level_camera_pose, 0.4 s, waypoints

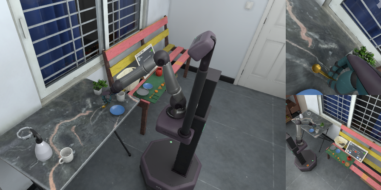R -205 987 1147, 6 99 10, -89 0 46, 4, tips 16 36 124, 24 55 125, 6 55 125, -10 42 56, -22 42 51. Base. Camera 1771, 4 62 79, 100 -7 0
R449747537506599510411500546004t500500500i500500500m500500500r500500500l500500500 B500500500

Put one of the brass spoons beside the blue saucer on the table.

R449754537506599510411500546001t501510497i499495498m500496498r499500501l501499501
